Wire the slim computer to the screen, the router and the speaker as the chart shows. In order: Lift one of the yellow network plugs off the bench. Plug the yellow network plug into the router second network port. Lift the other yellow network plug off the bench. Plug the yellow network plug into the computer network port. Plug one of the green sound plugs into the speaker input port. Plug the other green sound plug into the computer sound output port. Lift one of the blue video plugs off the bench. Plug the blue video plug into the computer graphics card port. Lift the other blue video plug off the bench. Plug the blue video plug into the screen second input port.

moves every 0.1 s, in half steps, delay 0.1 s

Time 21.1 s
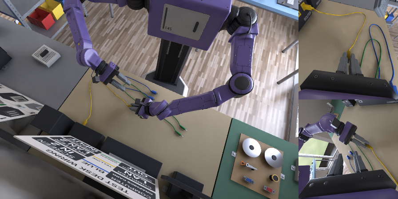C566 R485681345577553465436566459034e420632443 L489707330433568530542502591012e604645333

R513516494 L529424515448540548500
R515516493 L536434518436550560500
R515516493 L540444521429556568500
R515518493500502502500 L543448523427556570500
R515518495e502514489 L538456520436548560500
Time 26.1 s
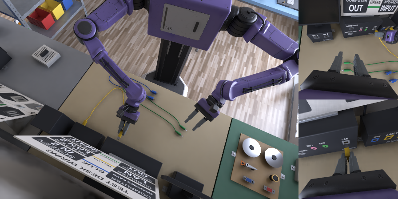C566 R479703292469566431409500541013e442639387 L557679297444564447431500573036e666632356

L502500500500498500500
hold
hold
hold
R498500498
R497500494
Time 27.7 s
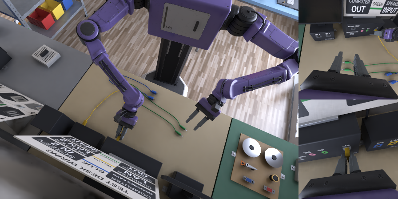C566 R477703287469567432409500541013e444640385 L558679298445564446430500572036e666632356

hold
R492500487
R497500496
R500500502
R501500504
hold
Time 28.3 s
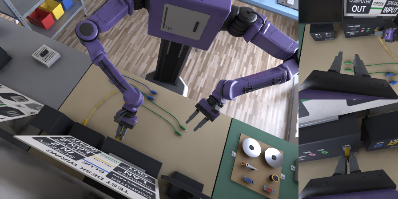C566 R477703287469566432409500541013e443639385 L558679297445564446430500572036e666632356

hold
hold
hold
R503498504500500500521
hold
hold
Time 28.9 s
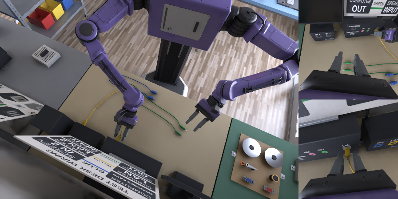C566 R477703287469566431409500541034e443639386 L558679297445564446430500572036e666632356

hold
hold
hold
R506472513500500500521 L503500504
R521448525502496500500 L505502505
R559438524506478499500 L510502508
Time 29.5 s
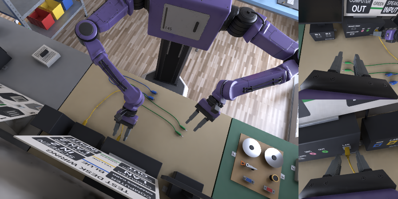C566 R478702288469566431409500541055e443639386 L558679297445564446430500572036e666632356

R602448514512456500500 L514504510
R644472501518430499500 L516504511
R673492492518414499500e530502472 L516504511
R689508491516404497500e537514469 L516504511
R696516496511400496500e545522466 L515504514
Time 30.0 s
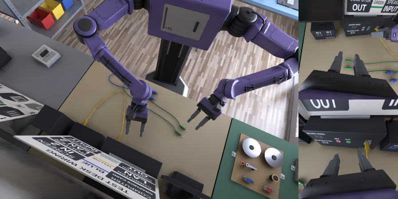C566 R502695290497573431400498503055e445635383 L561680299445564446430500572036e668632359

R698522505503396493500 L515504514
R697526514497396492500 L517506513
R689530523490400490500 L515504514
R676530530486408488500 L514504512
R650528530486424488500 L512504508
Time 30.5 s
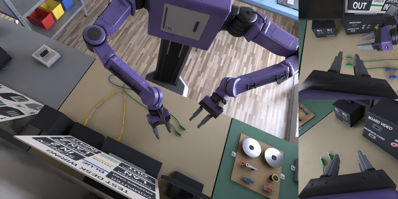C566 R534699292537573442415500447055e452638378 L563681301445564446430500572036e670631361

R618522526486440488500 L509502506
R578514519490460492500 L505502505
hold
L500500502
hold
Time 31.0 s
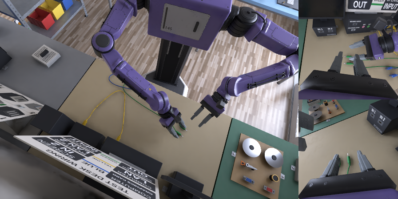C566 R553703296558567453437500422055e460643375 L565681302445564446430500572036e671631363

hold
hold
R502516502500500500476
R502532502500498500500
R502548502
R500552500
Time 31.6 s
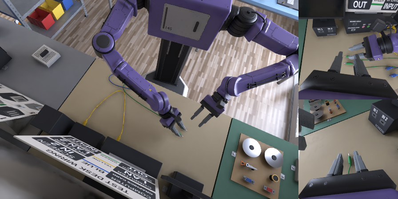C566 R553704296558567453438500422031e461644374 L565681302445564446430500572036e671631363

R500548500
R500538500
R500524502
hold
hold
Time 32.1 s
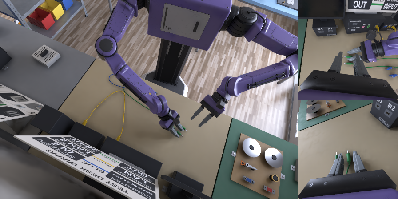C566 R553713296559566454438500421031e463649375 L565681302445564446430500572036e671631363

hold
hold
R500500500500500500469
hold
hold
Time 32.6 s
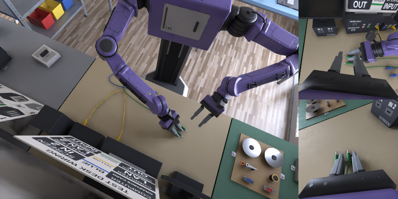C566 R553713296559566454438500421012e463649375 L565681302445564446430500572036e671631363

hold
R500494500
R498468500
R490436502500502500500
R457414510500510500500
R416406519500522500500
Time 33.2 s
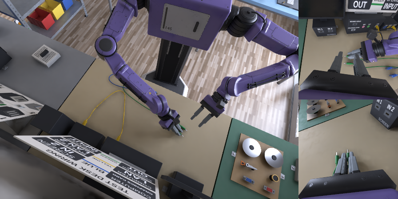C566 R553708296558566453438500422011e460645375 L565681302445564446430500572036e671631363

R373412529500532500500e388456565
R344422536500540498500
R328432541500544498500
R319442544502546498500
R317448545502548498500
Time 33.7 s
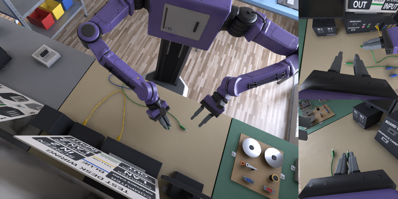C566 R532695301549566443425500434011e443639385 L565681302445564446430500572036e671632363

R313456545502548500500
R311466546500550500500
R307474545500550500500
R305484547500550500500
R305492547502550500500
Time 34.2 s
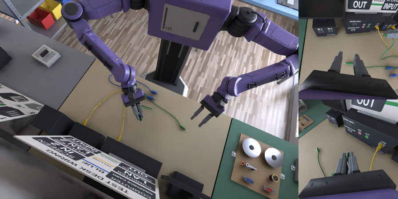C566 R495686309529566430407501463011e424633413 L565681302445564446430500572036e671632363

R303502547502552502500
R303510547502552502500
R304520549502552502500
R306530549502552502500
R308540548502554502500
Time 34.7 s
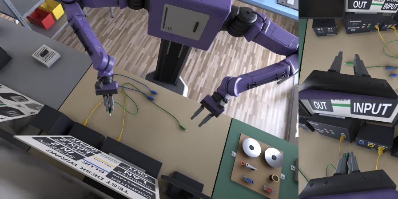C566 R459686318505566425400501494011e420632434 L565681302445564446430500572036e671632363

R309546548502552502500
R311554548500552502500
R317558547502550502500
R334560536502546502500
R358554521502538502500
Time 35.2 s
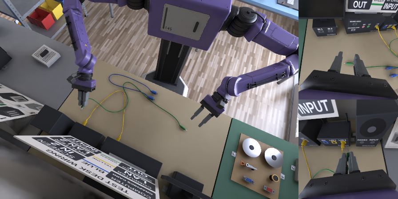C566 R424696326480567428404501527011e420632444 L565681302445564446430500572036e671632363

R392544499500528502500e501512482
R425534479e500518465
R456524467
R474518468
R488510476
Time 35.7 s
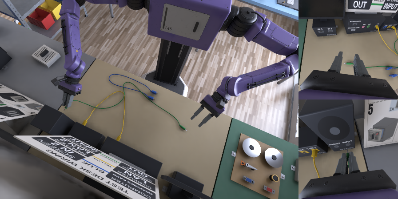C566 R406703324470567432409500541011e420634439 L565681302445564446430500572036e671631363

R494504487
hold
hold
hold
R499500496
R497500494
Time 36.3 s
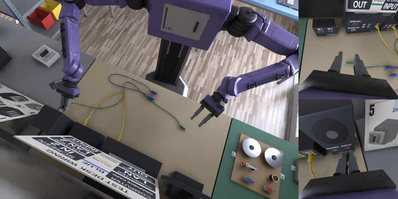C566 R405704322469567432409500541011e420635437 L565681302445564446430500572036e671631363

R496500491
R496500489
R496498487
R494496487
R491498481
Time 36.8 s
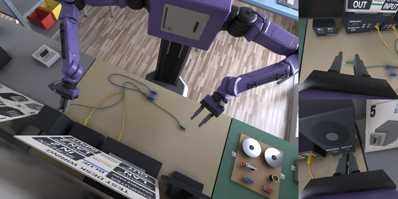C566 R404704321469567432409500541011e420635435 L565681302445564446430500572036e671631363

R487500474
R486500466
R483500464
hold
hold
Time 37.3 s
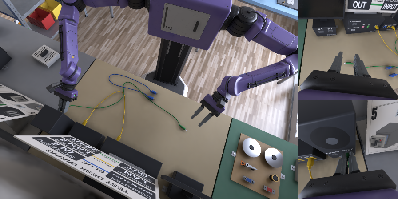C566 R403704318470568433409500541011e420635432 L565681303445564446430500572036e671631363

hold
R490498475 L499504494
L499504494
hold
R490498477
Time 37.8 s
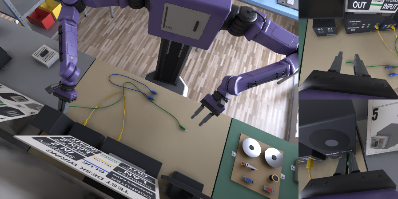C566 R403704318470569434409500541011e420635431 L565681303445564446430500572036e671631363

R496498487
R499498496
R500498502 L497504494
R503498504 L497502496
hold
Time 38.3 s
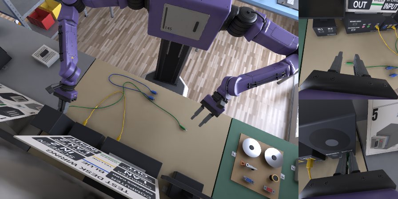C566 R403704318469568433409500541011e420635432 L565681302445564446430500572036e672631364

hold
R503500504
L500500500
hold
hold
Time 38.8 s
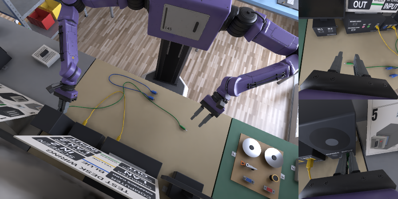C566 R403704318469567432409500541011e420635433 L565681302445564446430500572036e671631364

R500498502
hold
R500498502
hold
R500498502500500500521
hold
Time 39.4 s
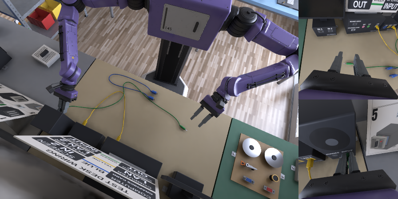C566 R403704318470567432409500541011e420635433 L564681302445564446430500572036e671632363

hold
hold
L502500500
R502502498
hold
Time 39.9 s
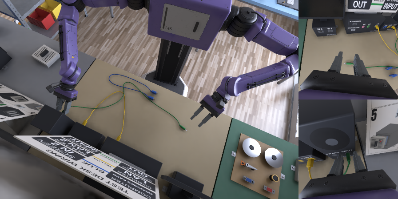C566 R403704318470567432409500541032e420635433 L564681302445564446430500572036e671632363

R502500500
hold
hold
R507474515500500500524
R521450527500498500500
R558438528502490500500
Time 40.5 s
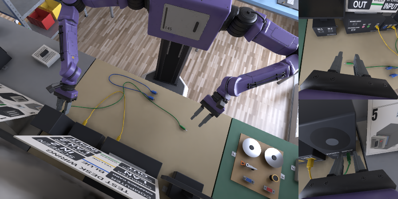C566 R403703319470567432409500541054e420634435 L565681302445564446430500572036e671631364

R599446519506480499500
R638470502508468497500
R664490487509460496500
R679504478509456496500
R688510475510452498500
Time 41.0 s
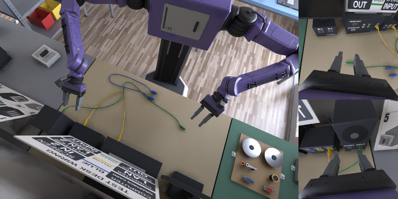C566 R423695321481570431404500527056e420632437 L565681302445564446430500572036e671631364

R691512476508452497500
R691512476508452497500e507512434
R691512476506452497500
R689510477504452497500
R691510476502452498500
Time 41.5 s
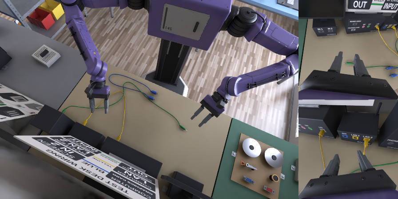C566 R455697317500573432400500500056e421634427 L565681302445564446430500572036e671632364

R689510477501452496500
R689510477499452496500
R689510477497452496500e543520399
R689510477495454497500e553526397
R689510477495454495500
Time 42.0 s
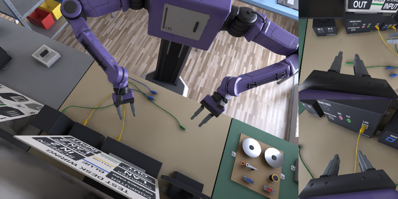C566 R490699312522573436405502470056e426636409 L565681302445564446430500572036e671632363

R689508477493454495500
R689508477493454493500
R689506477491454494500
R687506477489456494500
R679506478489458494500e597524418
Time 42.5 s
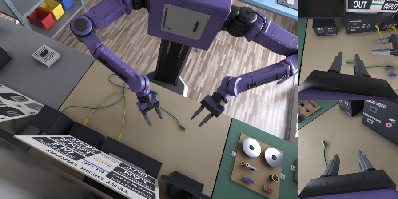C566 R528702307544570443419502441056e442641387 L565681302445564446430500572036e671631363

R667506480489460494500e597522428
R643504483491466494500
R613502486491474495500
R574500491493482497500
hold
